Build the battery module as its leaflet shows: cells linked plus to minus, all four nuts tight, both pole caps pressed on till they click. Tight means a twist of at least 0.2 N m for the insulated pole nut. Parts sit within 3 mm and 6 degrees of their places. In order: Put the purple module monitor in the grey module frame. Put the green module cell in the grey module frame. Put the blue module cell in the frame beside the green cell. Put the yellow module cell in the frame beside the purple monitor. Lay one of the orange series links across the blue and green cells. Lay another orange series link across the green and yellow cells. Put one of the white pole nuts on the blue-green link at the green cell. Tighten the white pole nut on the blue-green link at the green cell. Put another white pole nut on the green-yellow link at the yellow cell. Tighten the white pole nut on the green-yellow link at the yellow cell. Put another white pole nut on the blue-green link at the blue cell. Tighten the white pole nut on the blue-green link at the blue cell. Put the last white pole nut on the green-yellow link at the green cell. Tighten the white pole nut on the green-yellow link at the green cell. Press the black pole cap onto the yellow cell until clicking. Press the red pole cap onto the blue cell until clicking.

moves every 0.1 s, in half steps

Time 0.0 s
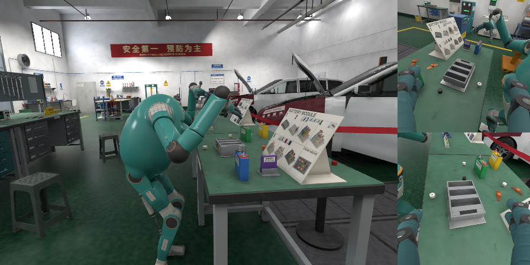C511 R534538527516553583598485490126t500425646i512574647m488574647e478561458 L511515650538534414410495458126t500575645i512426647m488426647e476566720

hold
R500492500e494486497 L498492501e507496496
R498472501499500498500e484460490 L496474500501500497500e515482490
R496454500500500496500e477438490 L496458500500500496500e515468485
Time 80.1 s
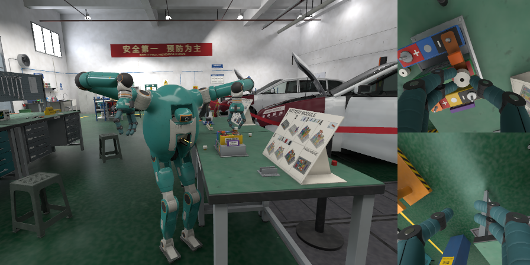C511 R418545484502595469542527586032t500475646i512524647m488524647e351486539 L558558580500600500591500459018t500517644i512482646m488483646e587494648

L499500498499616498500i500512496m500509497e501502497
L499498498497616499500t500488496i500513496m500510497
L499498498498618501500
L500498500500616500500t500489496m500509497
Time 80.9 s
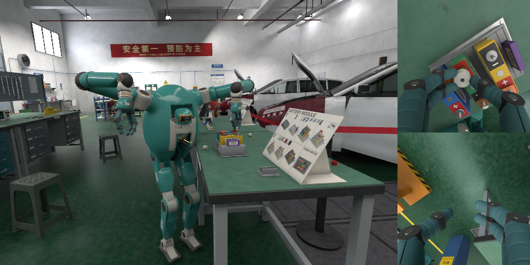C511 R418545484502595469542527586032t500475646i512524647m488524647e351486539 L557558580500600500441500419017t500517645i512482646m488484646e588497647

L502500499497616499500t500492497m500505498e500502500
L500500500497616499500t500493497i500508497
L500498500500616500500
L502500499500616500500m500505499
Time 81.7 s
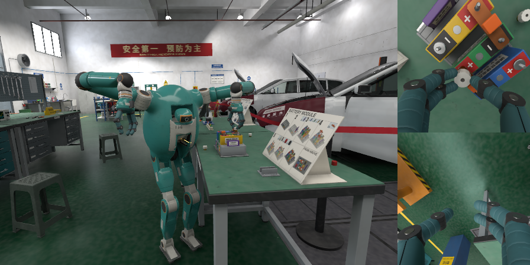C511 R418545484502595469542527586032t500475646i512524647m488524647e352486539 L557558580501600500432500574017t500518645i512483646m488484646e588499648

L500500500498616501500e499502503
L502500499498618501500t500495499i500504499m500503500
L502498499500618500500t500501500i500501500m500500501
L500498500500590500500t500502500i500499500m500498500
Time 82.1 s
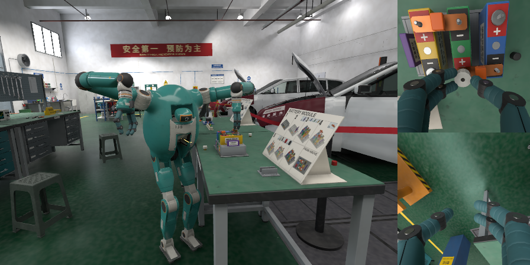C511 R418545484502595469542527586032t500475646i512524647m488524647e351486539 L558558580500600500512500599019t500519645i512482646m488484647e588501648

L500500500500542500500t500503500i500497500m500497500
hold
L500500500m500498500
L500500500500500500500m500497500
Lt500501500i500499500
hold
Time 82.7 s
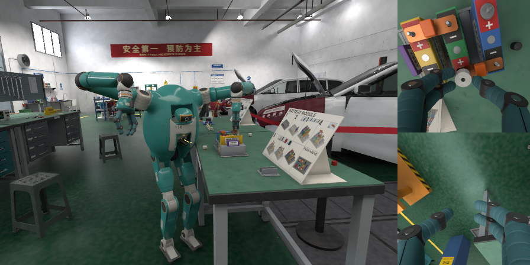C511 R418545484502595469542527586032t500475646i512524647m488524647e351486539 L558558580500600500522500597025t500522645i512479646m488480646e589501648

L500500500500474500500t500501500i500499500
L498498501500426500500m500499500e498488501
L497498499500394500500
L497498499500386500500
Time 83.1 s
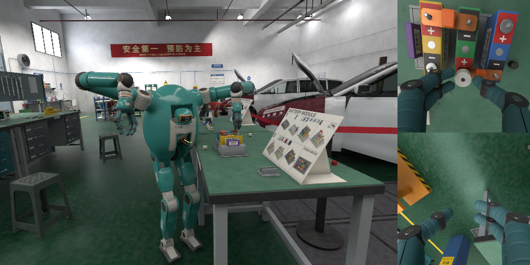C511 R418545484502595469542527586032t500475646i512524647m488524647e352486539 L557558580501600500475501597027t500523645i512478646m488478646e588500648

L497500499501384502500
L499500498500382500500
L499500498502384499500e498490496
L498500496500384500500
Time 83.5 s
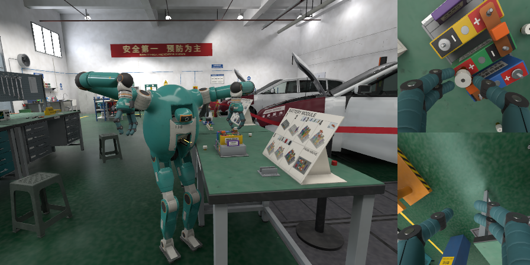C511 R418545484502595469542527586032t500475646i512524647m488524647e352486539 L557558580500600500410500543027t500523645i512478646m488478646e588499648

L498500496500382500500
L500500500500384500500
L502500499500384500500e497490499
L501500497502382499500
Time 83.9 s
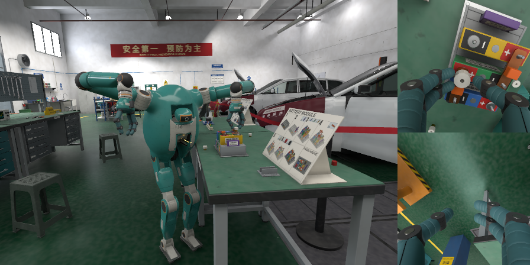C511 R418545484502595469542527586032t500475646i512524647m488524647e351486539 L557558580500600500410500457027t500523645i512478646m488478646e588497648

L501500497502382499500
L502500499500384500500
L502500499500384500500e499490503
L502500499500382500500
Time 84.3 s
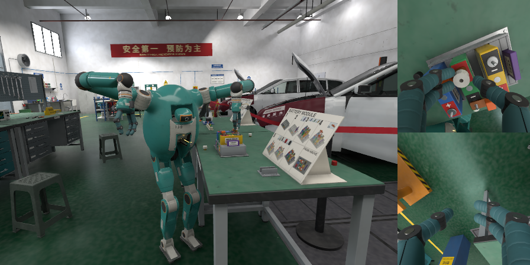C511 R418545484502595469542527586032t500475646i512524647m488524647e352486539 L557558579500600500476500403027t500523645i512478646m488478646e588496647

L503500501500382500500
L503498501500384500500
L503500501502386499500e498490501
L503500501502384499500
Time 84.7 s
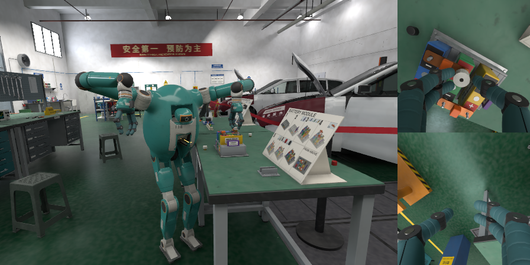C511 R418545484502595469542527586032t500475646i512524647m488524647e351486539 L558558579500600500560500420027t500523645i512478646m488478646e587494648

L501500502500382500500
L501500502500384500500
L501500502500384500500
L499502503500382500500e496486502
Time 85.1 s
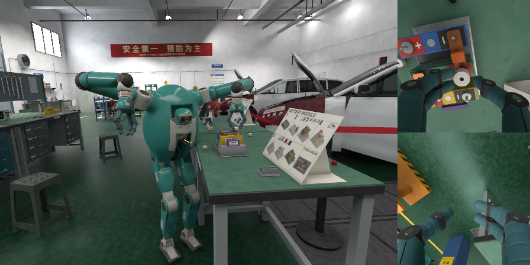C511 R418545484502595469542527586032t500475646i512524647m488524647e352486539 L558558580500600500600500497027t500523645i512478646m488478646e587494648

L499502503502384499500t500496500i500505500m500504500
L499500503503384501500
L498500501501436502500t500496500m500504500
L502500499498530501500m500501500
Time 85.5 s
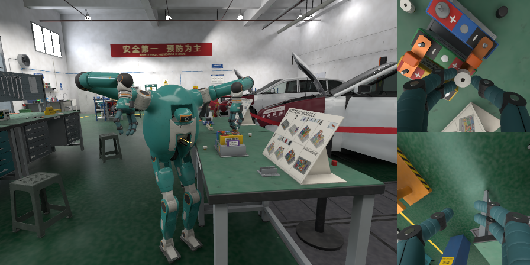C511 R418545484502595469542527586032t500475646i512524647m488524647e352486539 L558558580500600500577500564021t500520645i512482647m488482646e587492648

L502500499498594501500t500492497i500505498m500505498
L501500497500614500500t500489496i500508497m500507498
L501500497499616498500t500490496i500509496m500507497e500502496
L501500497498618501500t500489496i500511496m500509497
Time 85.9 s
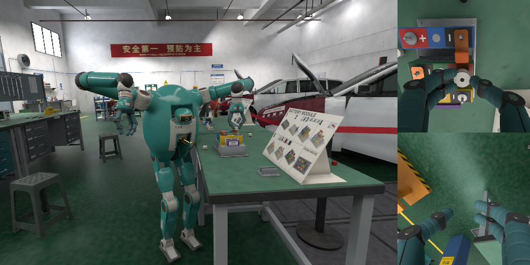C511 R418545484502595469542527586032t500475646i512524647m488524647e352486539 L558558580500600500600500491018t500517645i512482646m488483646e587493648

L501500497500618500500
L499500498500618500500m500508498
L499500498498616501500e499500498
L499500498498616501500t500491497
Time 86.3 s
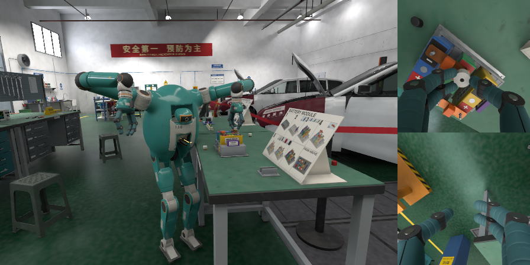C511 R418545484502595469542527586032t500475646i512524647m488524647e351486539 L558559579500600500556500417017t500517645i512482646m488483646e587495648

L499500498497616499500
L499500498499618498500i500510497m500507498
L499500498500618500500t500492497
L500500500498616501500i500509497e500504500
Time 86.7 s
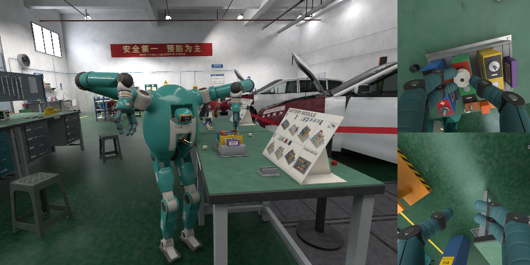C511 R418545484502595469542527586032t500475646i512524647m488524647e351486539 L557559579500600500471500404017t500517645i512482646m488483646e588496647

L500500500498616501500m500506498
L500500500498618501500t500493497
L500500500500618500500
L500500500498616501500e501502502
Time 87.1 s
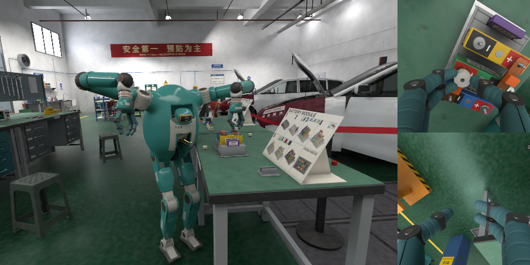C511 R418545484502595469542527586032t500475646i512524647m488524647e352486539 L557559580500600500407500462018t500518645i512482646m488484646e588498647

L500500500498616501500t500492497
L500500500498618501500t500491497
L500500500498618501500
L500500500500616500500e501502502
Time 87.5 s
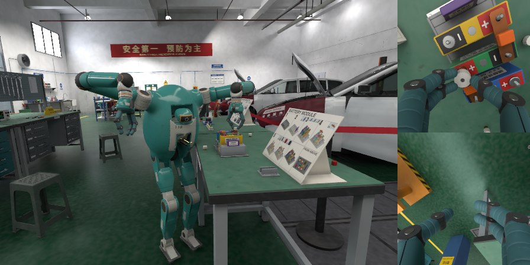C511 R418545484502595469542527586032t500475646i512524647m488524647e352486539 L557559580500600500412500548017t500518645i512483646m488484646e588499648

L500500500500616500500
L502500499498618501500
L502500499498618501500t500495498i500504499m500503499
L502500499500618500500t500499500i500499500m500499500e500502500
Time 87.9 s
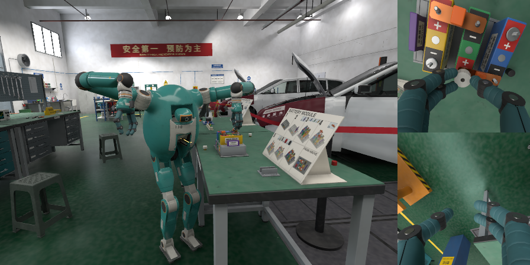C511 R418545484502595469542527586032t500475646i512524647m488524647e352486539 L558559580500600500481500598018t500518645i512483646m488484646e589501648

L500498500500564500500t500501500i500498500m500498500
L499498498500470500500t500503500i500497500m500497500
L497500499500406500500m500497500
L497500499500386500500
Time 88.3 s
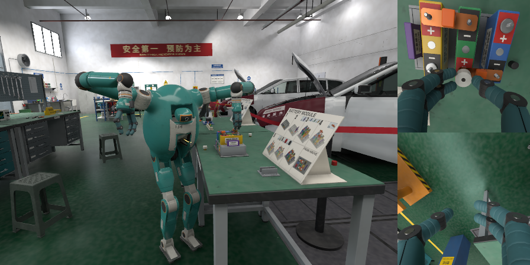C511 R418545484502595469542527586032t500475646i512524647m488524647e352486539 L557558580500600500475500597024t500521645i512480646m488481646e588500648

L497500499500384500500e499490498
L497500499500382500500
L499500498500382500500m500499500
L501498497502384499500t500501500i500499500
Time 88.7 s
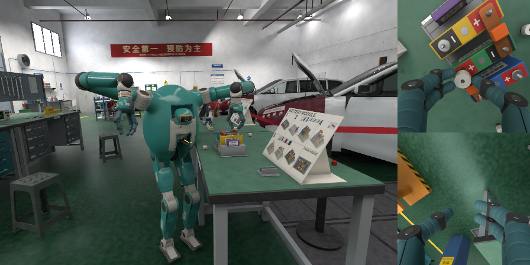C511 R418545484502595469542527586032t500475646i512524647m488524647e352486539 L557558580500600499409501542025t500521645i512479646m488480646e588499648

L499500498503382501500m500499500e498490496
L499500498500382500500
L502500499500382500500t500501500m500499500
L502500499500384500500
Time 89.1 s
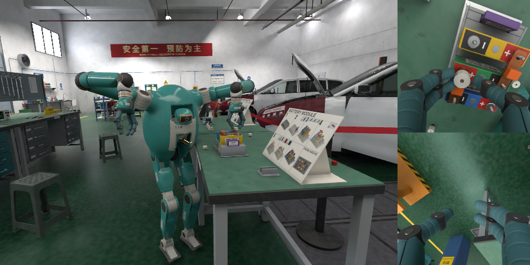C511 R418545484502595469542527586032t500475646i512524647m488524647e352486539 L557558580500600500410500456027t500522645i512479646m488479646e588497647

L502500499500384500500
L501500497500384500500e497490499
L502500499502384499500
L502500499502382499500
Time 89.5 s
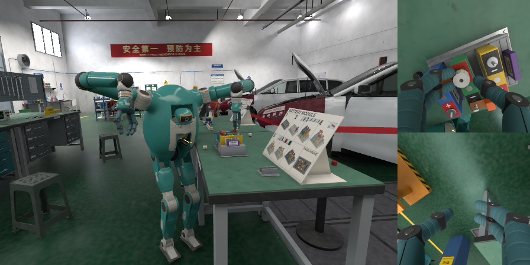C511 R418545484502595469542528586032t500475646i512524647m488524647e351486539 L558558579500600500477500403027t500523645i512478646m488478646e588496647

L503502501500384500500
L503500501500384500500e498492501
L501500502500384500500
L500500500500384500500
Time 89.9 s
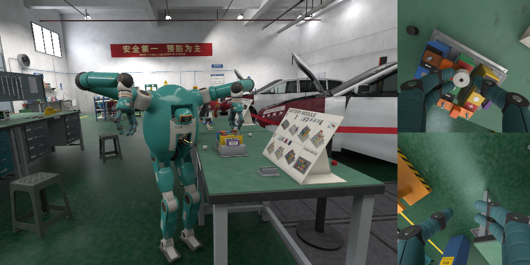C511 R418545484502595469542527586032t500475646i512524647m488524647e352486539 L558558579500600500561500420028t500523645i512478646m488478646e587495648

L503500501502384499500
L501500502503384501500e498490501
L499500503500384500500t500492500i500505500m500507500
L498500505500382500500t500491500m500509500
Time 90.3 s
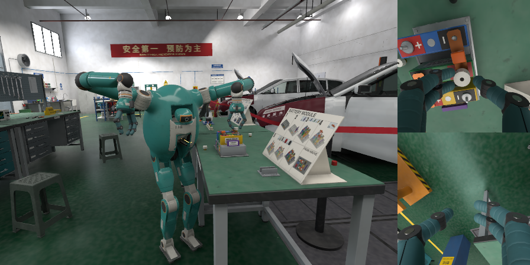C511 R418545484502595469542527586032t500475646i512524647m488524647e352486539 L558558580500600500600500497026t500522645i512479646m488479646e587493648

L498502505500410500500t500496500m500504500
L499500503500458500500i500501500m500499500
Lt500490496i500507498m500506498
Lt500480491i500513495m500515494
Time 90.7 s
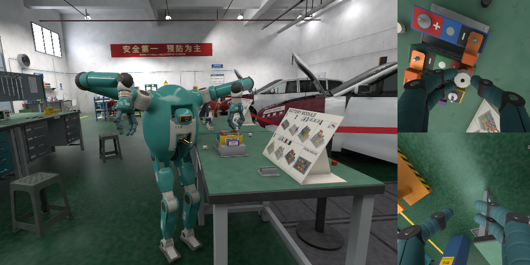C511 R418545484502595469542527586032t500475646i512524647m488524647e352486539 L558558580500600500593500537018t500518645i512483646m488483646e587493649

Lt500473486i500519492m500521491
L500500500t500475487
L500500500500508500500
L500500500500548500500e498498496
L502498499500590500500
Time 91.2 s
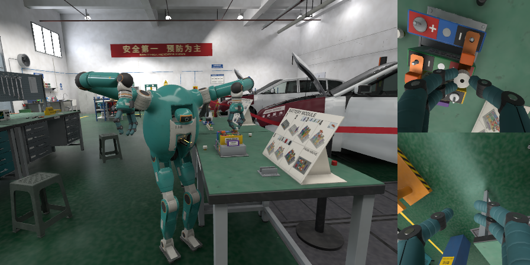C511 R418545484502595469542527586032t500475646i512524647m488524647e352486539 L558559580500600500597500522016t500516645i512484646m488483646e587493649

L501498497500610500500
L501500497500614500500
L501498497500616500500e501502497
L501498497497616499500
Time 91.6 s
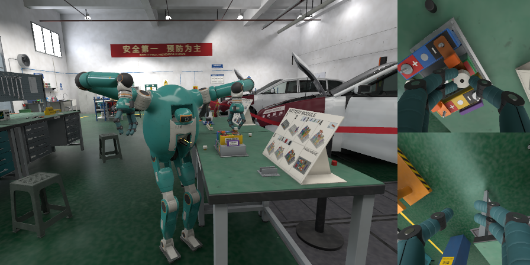C511 R418545484502595469542527586032t500475646i512524647m488524647e352486539 L558559580500600500581500441016t500516644i512484646m488483646e587494648

L501500497497616499500
L501498497500616500500
L501498497500614500500e500502496
L501500497498614501500
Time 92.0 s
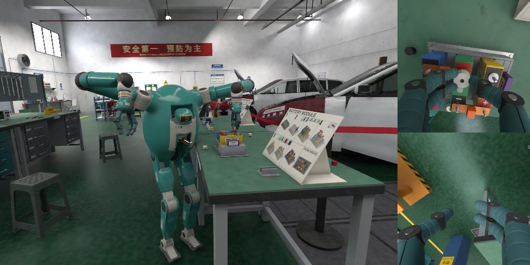C511 R418545484502595469542527586032t500475646i512524647m488524647e352486539 L558559579500600501507501400016t500516644i512484646m488483646e588496647

L501498497497616499500
L501498497497616499500
L501498497498616501500e500502500
L501498497498616501500
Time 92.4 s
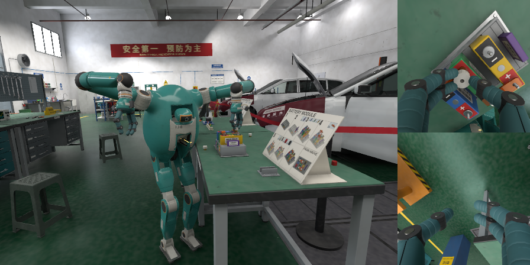C511 R418545484502595469542527586032t500475646i512524647m488524647e352486539 L557559580500600500427500431016t500516644i512484646m488483646e588497647

L501498497498614501500
L499498498498606501500
L501498497498566501500
L501498497498524501500
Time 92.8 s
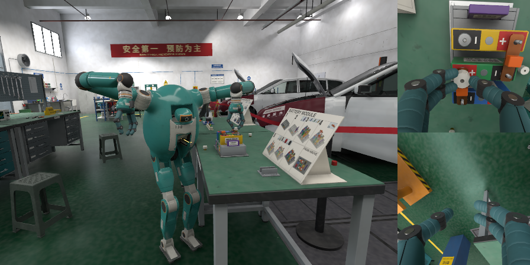C511 R418545484502595469542527586032t500475646i512524647m488524647e352486539 L557559580500600500400500495016t500516645i512484646m488484646e588499647

hold
hold
L500498496499538498500e499494498
L498498496499578498500
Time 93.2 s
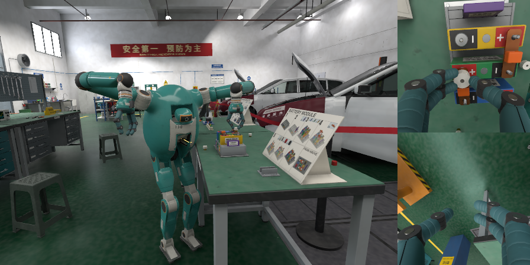C511 R418545484502595469542528586032t500475646i512524647m488524647e351486539 L557559580500600500400500509016t500516644i512484646m488484646e588498647

L499498498498592501500
L499498498499594503500
L499498498498594501500e500502500
L497498499498588501500
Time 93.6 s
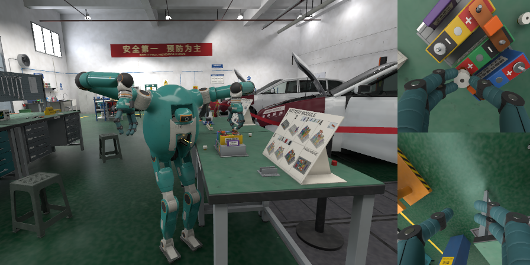C511 R418545484502595469542527586032t500475646i512524647m488524647e352486539 L557559580500600500429500571015t500516644i512483646m488485645e588499647

L497498499500554500500
L496500497500520500500i500521492m500517493
hold
hold
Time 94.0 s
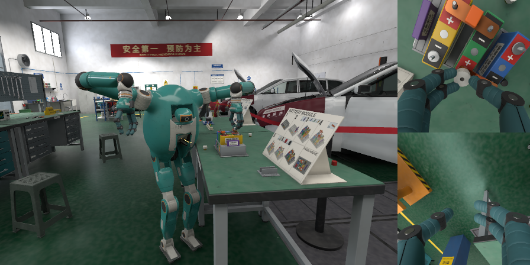C511 R418545484502595469542527586032t500475646i512524647m488524647e352486539 L557559580501600500448500585015t500516644i512482646m488486645e588500648

L495498496t500482492i500517494m500512495
L495496496t500494498i500506499m500504499
Lt500501500i500499500m500499500
Lt500502500i500498500m500498500
Lt500503500i500497500m500497500
Li500497500m500497500
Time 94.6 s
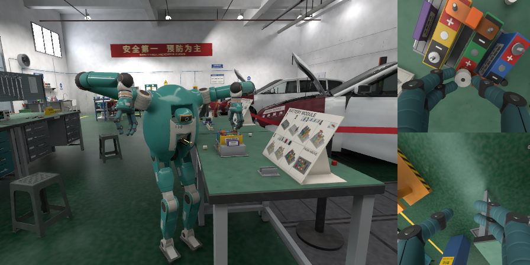C511 R418545484502595469542527586032t500475646i512524647m488524647e351486539 L557558580500600500448500586023t500521645i512479647m488483646e588500647

Lt500501499i500498499m500498499
hold
L500500500
L500494500
L495464498500490500500
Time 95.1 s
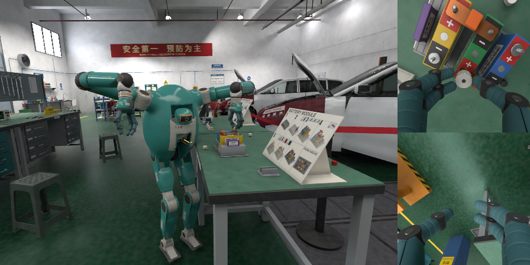C511 R418545484502595469542527586032t500475646i512524647m488524647e351486539 L557558580500600500448500586025t500521644i512478646m488481645e588499647

L487436493500476500500t500502500i500499501m500497501
L472448485500450500500t500503501i500498501m500496501
L457474478502428499500t500503501m500496501e491480457
L452488473503418501500t500502501m500497501e488482452
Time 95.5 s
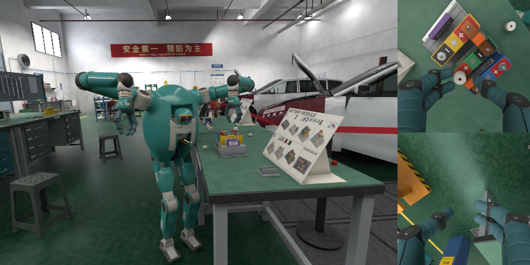C511 R418545484502595469542527586032t500475646i512524647m488524647e352486539 L551548577500600500422500562029t500523645i512476647m488478646e587494642

L452488473501414502500e487484453
L452488473500412500500t500501500e485484454
L450492474500414500500t500501500m500499500e484486452
L450492474500414500500e480482454
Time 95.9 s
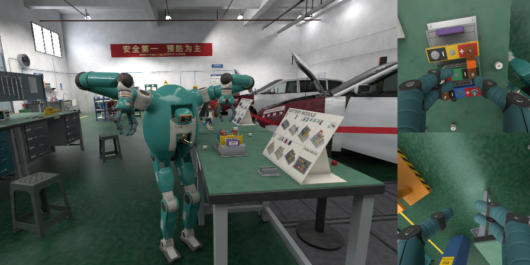C511 R418545484502595469542528586032t500475646i512524647m488524647e351486539 L540545571500600500400500502031t500525645i512476647m488477646e583491631

L452498473500414500500
L455504474500418500500
L459516478501426502500
L476512488500456500500
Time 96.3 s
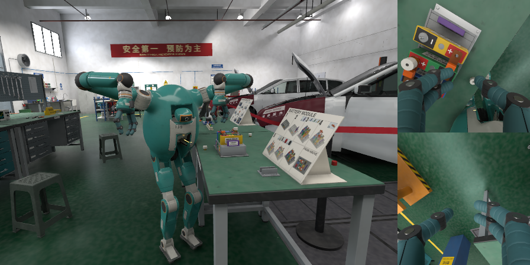C511 R418545484502595469542527586032t500475646i512524647m488524647e352486539 L530547565499600500417500444032t500525645i512476647m488476646e579489621

L491504496
hold
hold
B500500501
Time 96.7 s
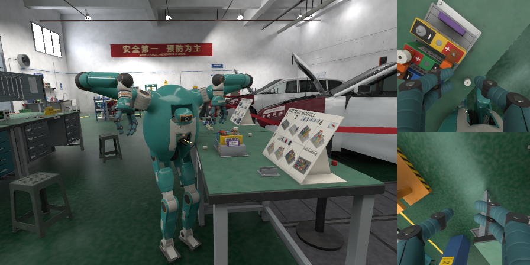C511 R418545484502595469542527586032t500475646i512524647m488524647e351486539 L529547564500600500421500439032t500525645i512476647m488476646e578489620

B498497510
B494493525
L498500501500498500500 B490488541
B487483554
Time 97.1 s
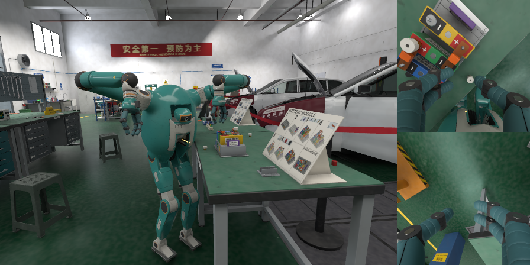C511 R427545481505595469534527590032t500475646i512524647m488524647e354486532 L530547572500600500427499431032t500525645i512476647m488476646e575489629

L497498499500500500500 B485481562
B485480565
B486482560
B488485552
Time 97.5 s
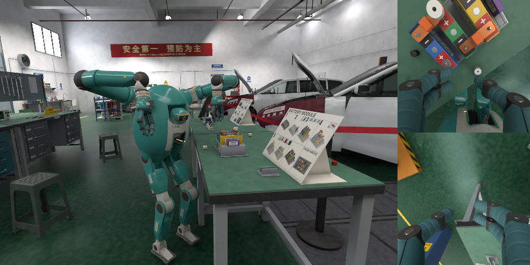C511 R444545479511595471517527595032t500475646i512524647m488524647e364486515 L528547587500600500441499419032t500525645i512476647m488476646e562489652

B492489538
B495493522
hold
hold
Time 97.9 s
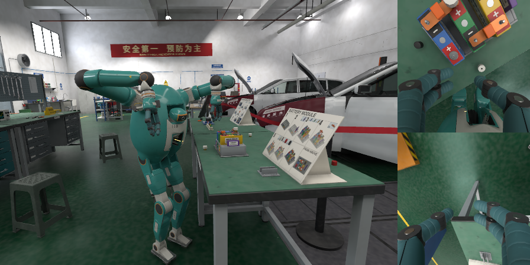C511 R450545478513595471511527596032t500475646i512524647m488524647e369486509 L527547591500600500446499416032t500525645i512476647m488476646e556489661

hold
hold
hold
L479518491500460500500
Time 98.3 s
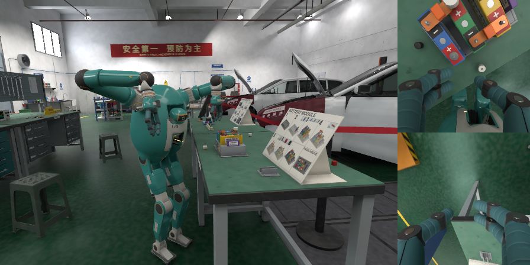C511 R450545479513595471511527595032t500475646i512524647m488524647e369486509 L527547591500600499450499414032t500525645i512476647m488476646e556489661

L461538482502420499500
L457550478502408499500
L457558478500406500500
L455570478500406500500
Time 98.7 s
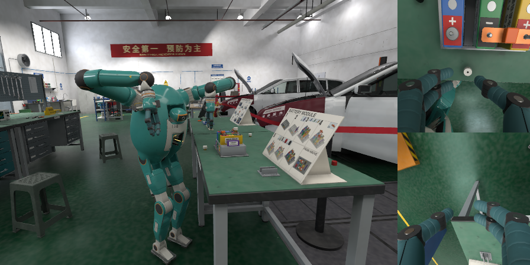C511 R450545479513595471511527595032t500475646i512524647m488524647e369486509 L517559586500600500517500401032t500525645i512476647m488476646e555491651

L456578480502408499500e490524447
L461586482500418500500e491532448
L469584484500434500500
L482556491501460502500
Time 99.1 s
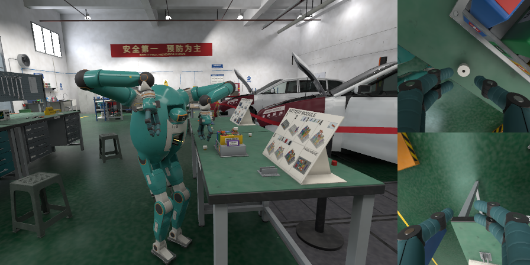C511 R450545479513595471511527596032t500475646i512524647m488524647e369486509 L510578583500600501566501425032t500525645i512476647m488476646e553499640

L495514496
hold
hold
L502524499
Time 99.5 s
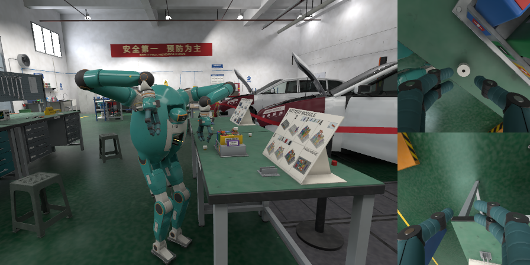C511 R450545479513595471511527595032t500475646i512524647m488524647e369486509 L509579582500600500568500427032t500525645i512476647m488476646e553500639

L502546499t500496500i500504500m500504500
L500548500499500498500i500505500m500505500
L499536498t500496500i500505500
L500520500t500496500i500505500m500505500
